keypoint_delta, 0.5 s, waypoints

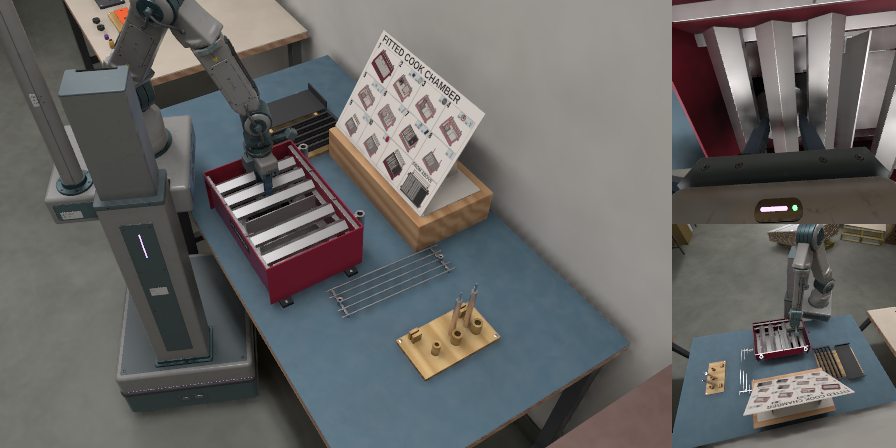R -193 1141 1185, 0 100 0, 50 0 -87, 41. Base. Camera 1252, 0 74 68, 100 0 0

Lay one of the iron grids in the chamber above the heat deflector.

R501475501499500505503500497 B500500500
